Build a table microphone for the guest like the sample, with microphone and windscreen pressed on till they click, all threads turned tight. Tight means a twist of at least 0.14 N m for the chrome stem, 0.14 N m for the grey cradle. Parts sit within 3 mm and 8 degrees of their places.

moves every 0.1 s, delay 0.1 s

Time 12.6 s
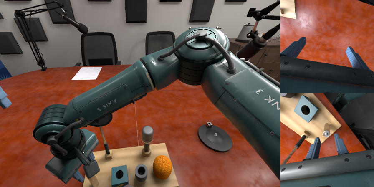C536 R458602288500600500459500409038e526519306 L391556310500600500400500491110e369524243

R501506500
R502514501499500501500
R502526500
R502534500
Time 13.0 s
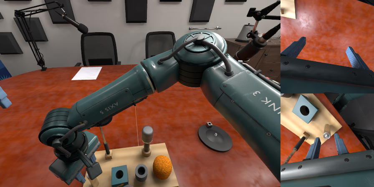C536 R459606288499600499459499409038e527521307 L391556310500600500400500491110e369524243

R500533500
R500526501
R500516501
R500509500
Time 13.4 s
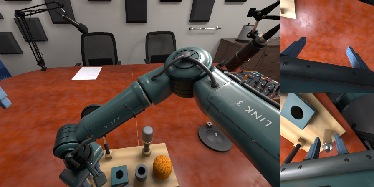C536 R459619288499600499459499409038e524528307 L391556310500600500400500490110e369524243

hold
R500501500
R500501500500500500462
hold
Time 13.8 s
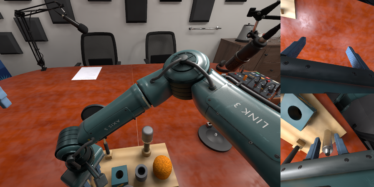C536 R459620288499600499459499409038e524530307 L391556310500600500400500490110e369524243

R500500500
hold
hold
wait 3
R500492500
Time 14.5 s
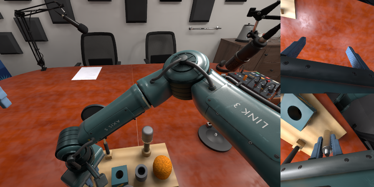C536 R459620288499600499459499409021e524530308 L391556310500600500400500490110e369524243

R501483500500501500500
R506473500500502500500
R515467502501504500500e518474501
R531464506501506501500e535469504
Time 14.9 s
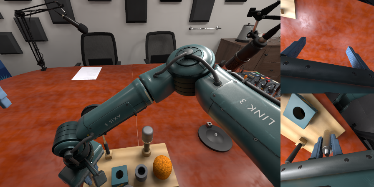C536 R460614288499600499458499409021e526526308 L391556310500600500400500491110e369524243

R545465509501507502500e550469505
R555472512500508502500e561475504
R559479515500510501500e564480500
R561486518501511501500e567486496
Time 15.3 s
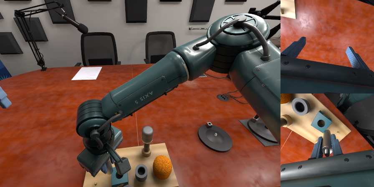C536 R477600292496600501449499414021e545513309 L391556310500600500400500491110e368524243

R562492520501511501500e567492491
R563497522501512501500e568498487
R562501523501512500500e565503483
R561504524501512500500e562507479
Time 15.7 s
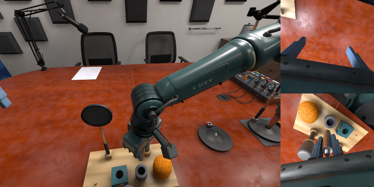C536 R503596301494600503436499423021e574509306 L391556310500600500400500490110e368524243

R561506524500512500500e559510474
R561508525500513499500e554514472
R560509526500513499500e551523471
R560510527499512499500e549533470
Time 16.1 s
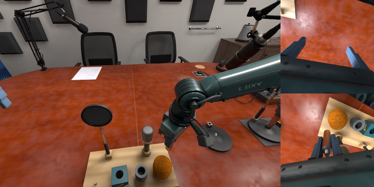C536 R528598311495600505423499436021e600514296 L391556310500600500400500491110e368524243

R561512526499512499500e542535469
R560512526499512499500
R560512526499512499500
R560512526498512498500e519521477
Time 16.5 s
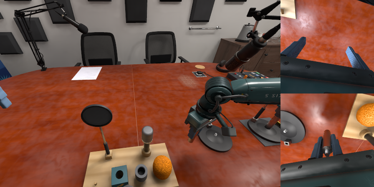C536 R553603322496600504413499451021e618527283 L391556310500600500400500491110e368524243

R561512526498512498500e514517481
R556510524498511498500
R550508522498510499500
R537506516498507499500
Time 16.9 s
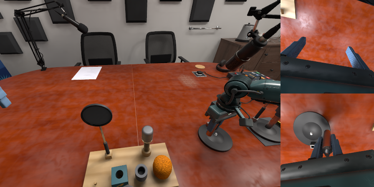C536 R578607333499600502406500466021e624533275 L391555310500600500400500490110e368524243

R523503510499505499500
R510501504
hold
hold
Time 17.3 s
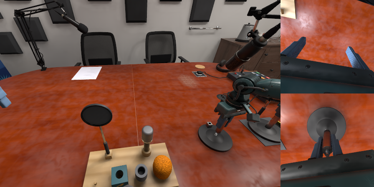C536 R589609338500600500403500474021e625534274 L391555310500600500400500490110e369524243

hold
R500502502
R500505503
R500507503
R500507501
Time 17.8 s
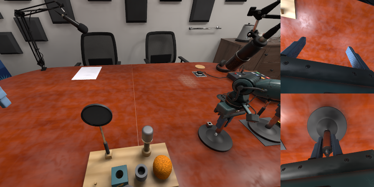C536 R590610338500600500403500474021e624535275 L391555310500600500400500491110e369524243

R501508500
R501508500
R500507500
R499506500
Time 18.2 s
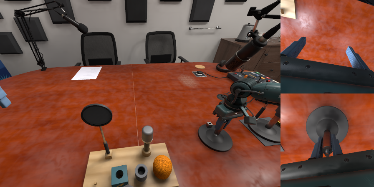C536 R590614339500600500403500474021e624535276 L391555310500600500400500491110e369524243

hold
R500501500
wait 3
R500501500
R500502500
R500503500
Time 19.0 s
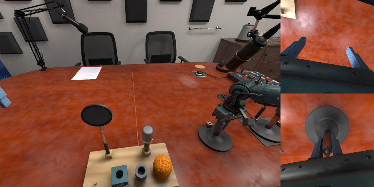C536 R590616339500600500403500474021e624536276 L391555310500600500400500490110e369524243

R500503500499511500500
R500502500499530500500
R500502500499544500500
R500502500499548500500
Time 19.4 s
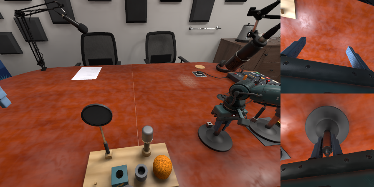C536 R590616339500600500400500501021e624536276 L391555310500600500400500491110e369524243

R500502500499549500500
R500502500499549500500
R500502500499550500500
R500503500499550500500
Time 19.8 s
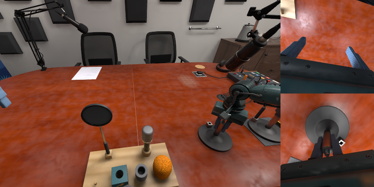C536 R590616339500600500425500566021e624537276 L391555310500600500400500490110e369524243

R500502500499549500500
R500502500499550500500
R500502500500550500500
R500503500500549500500
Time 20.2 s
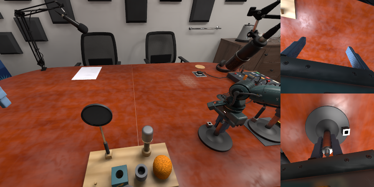C536 R590616339500600500487500599021e624537276 L391555310500600500400500490110e369524243

R500503500500549500500
R500502501500550500500
R500502501500550500500
R500502501500550500500
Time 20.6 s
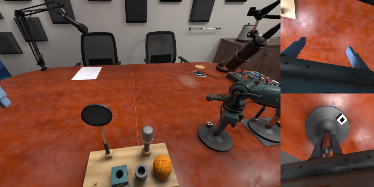C536 R590616339500600500555500584021e624538276 L391555310500600500400500491110e369524243

R500502501500549500500
R500502501500550500500
R500502501500549500500
R500503501500549500500
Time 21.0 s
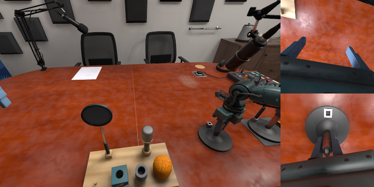C536 R590616339500600500596500527021e624539276 L391555310500600500400500491110e369524243

R500502501500550500500
R500502501500550500500
R500502501500550500500
R500502501500550500500
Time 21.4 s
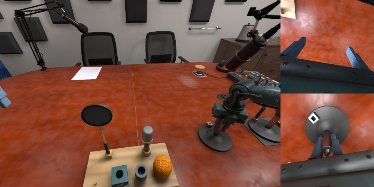C536 R590616339500600500591500458021e625540275 L391555310500600500400500491110e369524243

R500502501500549500500
R500502501500549500500
R500502501500550500500
R500502501500550500500
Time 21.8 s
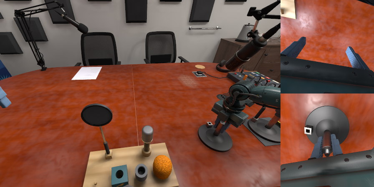C536 R590616339500600500541500409021e625540275 L391555310500600500400500490110e369524243

R500502501500549500500
R500502501500550500500
R500502501500550500500
R500502500500549500500
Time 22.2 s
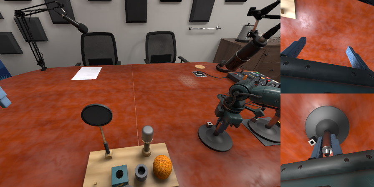C536 R590616339500600500471500404021e625541275 L391555310500600500400500491110e369524243

R500502500499542500500
R500502500499524500500
hold
hold
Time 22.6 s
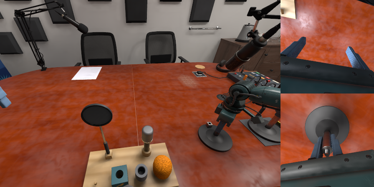C536 R590616339500600500430500428021e625542275 L391555310500600500400500490110e369524243

R500500500500500500500
hold
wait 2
R500500500500500500510
hold
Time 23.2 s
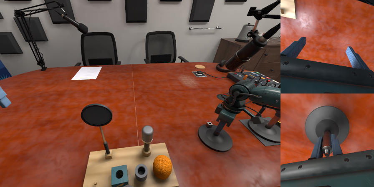C536 R590616339500600500430500428021e625542275 L391555310500600500400500490110e369524243

hold
hold
hold
R500501500499486500500
R500502500499463500500
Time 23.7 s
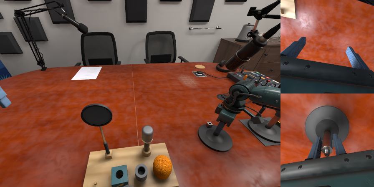C536 R590616339500600500431500427031e625542275 L391555310500600500400500491110e369524243

R500502500500448500500
R500501500501444501500
R500500500500443501500
R500500500500442500500e500498502
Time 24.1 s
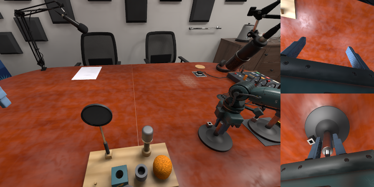C536 R590616339500600500498500400031e625542275 L391555310500600500400500491110e369524243

R500500500500442500500
R500500500501443500500
R500500500500443500500
R500500500500442500500
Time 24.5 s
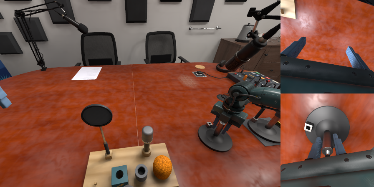C536 R590617339500600500573500431031e625543275 L391556310500600500400500491110e369524243

R500500500500443501500e500497501 Le500501500
R500500500500443501500
R500499501501443500500
R500500500500443500500
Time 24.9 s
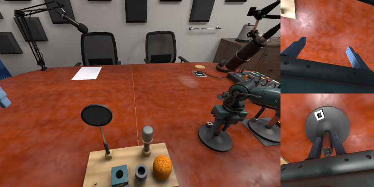C536 R590616339500600499600500508031e625542275 L391555310500600500400500490110e369524243

R500500500500443500500
R500500500500443500500
R500500500500443501500e501498500
R500500500500443501500
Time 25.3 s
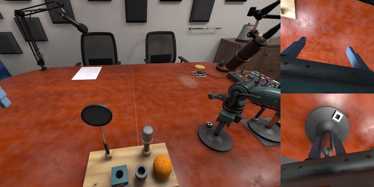C536 R590616339500600499561500579031e625543275 L391555310500600500400500490110e369524243

R500500500501443500500
R500501500500443500500
R500500500500443500500
R500500500500443500500e500497501 Le500501500
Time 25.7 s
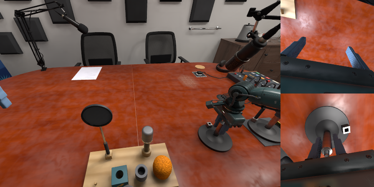C536 R590617339500600499483501599031e625543275 L391556310500600500400500491110e368524243

R500500500500443500500
R500499500500442501500
R500500500500442501500
R500500500500443500500
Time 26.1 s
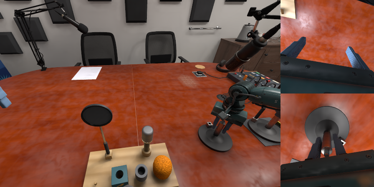C536 R590616339500600499416500554031e625542275 L391556310500600500400500490110e369524243

R500500500500443500500
R500500500500443500500e500498501
R500500500500457500500
R500500500500479500500
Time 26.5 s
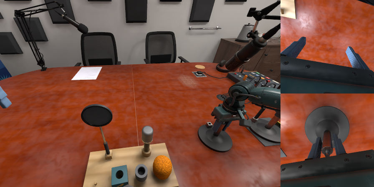C536 R590617339500600499403500476031e625543275 L391556310500600500400500491110e368524243

R500501500500495500500
R500500500500500500469
hold
hold
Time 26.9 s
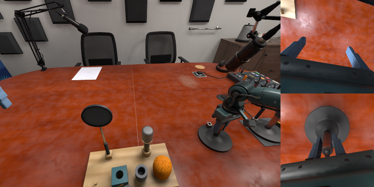C536 R590617339500600499406500466025e625543275 L391556310500600500400500491110e368524243

hold
hold
R500500500500515500500
R500500500500537500500
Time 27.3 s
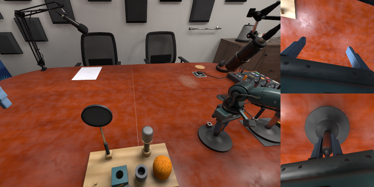C536 R590617339500600499405500468021e625543275 L391556310500600500400500490110e368524243

R500500500500552500500
R500500500500557500500
R500500500500557500500e500497501 Le501500500
R500500500500557500500
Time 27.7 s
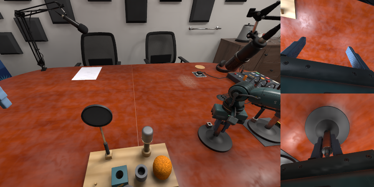C536 R590617339500600499408500540021e625543275 L391556310500600500400500490110e368524243

R500500500500557499500
R500500500500557499500
R500500500500557500500
R500500500499558500500
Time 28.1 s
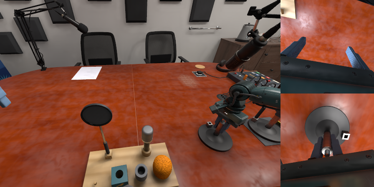C536 R590616339500600500468500595021e625542275 L391555310500600500400500490110e369523243

R499500500499558499500e500499502
R499500501499557499500
R499500501499557500500
R500500501499557500500e500499502
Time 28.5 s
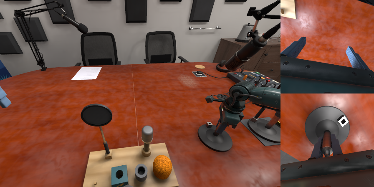C536 R590617339500600500548500587021e625542275 L391555310500600500400500491110e369523243

R500500501499557500500
R500500501499557500500
R500500501499557500500
R500500501499558500500e499499503
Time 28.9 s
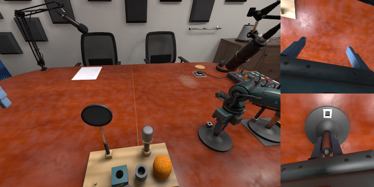C536 R590617339500600500597500523021e625543275 L391556310500600500400500491110e369523243

R500500501499558500500
R500500501499558500500
R500500501499556500500
R500500501499557501500e500499502
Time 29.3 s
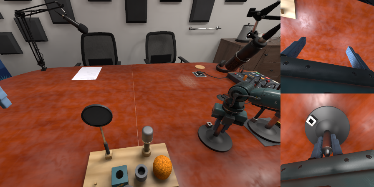C536 R590617339500600500582500443021e625543275 L391556310500600500400500491110e369524243

R500500501499558501500
R500500501499558501500
R500500501499557501500
R500500501499557501500e500499502
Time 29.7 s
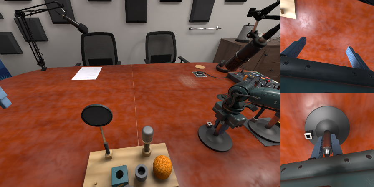C536 R590617339501600500514500401021e625543275 L391556310500600500400500490110e369523243

R500500501500558501500
R500500501500557500510
R500500500500543500500
R500500500500521501500
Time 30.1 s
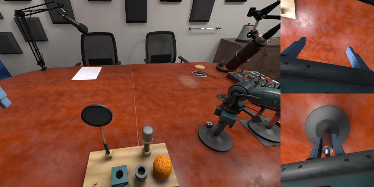C536 R590617339501600500438500422031e625543275 L391556310500600500400500490110e369523243

hold
hold
R500500500500496500500
R500500500500477500500
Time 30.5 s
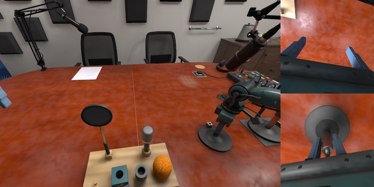C536 R590617339500600500430500428031e625543275 L391556310500600500400500491110e369523243

R500500499500455500500e500498502
R500501499500444500500
R500500500500443500500
R500500500500443500500
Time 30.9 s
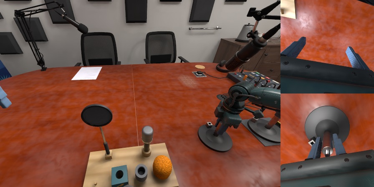C536 R590617339500600500486500401031e625542275 L391556310500600500400500491110e369523243

R500500501500443500500
R500500500500443500500e500498501
R500500500500443500500
R500500500500443501500
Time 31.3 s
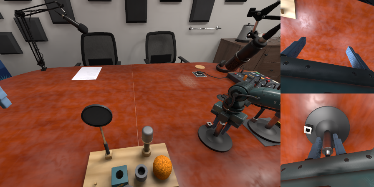C536 R590617339500600499564499423031e625543275 L391556310500600500400500491110e369524242

R500500500500443501500
R500500500500443500500
R500500500501443500500e500497500 Le501500500
R500500500500442500500
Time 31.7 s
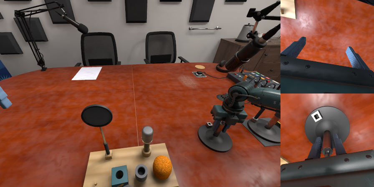C536 R590617339500600499600500496031e625543275 L391556310500600500400500490110e369524242

R500499500500443500500
R500500500500443501500
R500501500500443501500
R500500500500443500500
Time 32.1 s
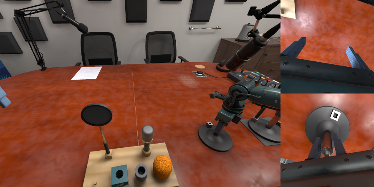C536 R590616339500600499571501571031e625542275 L391555310500600500400500490110e369523242

R500500500500443500500e501498501
R500500500500443500500 Le499504501
R500500500500443501500
R500500500500443501500
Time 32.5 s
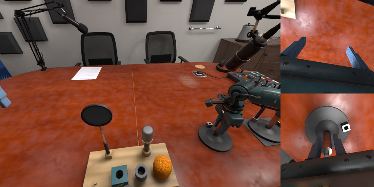C536 R590617339500600499495501600031e625542275 L391555310500600500400500491110e369523243

R500500500501443500500
R500500500501442500500e500498501
R500500500500442500500
R500500500500443500500
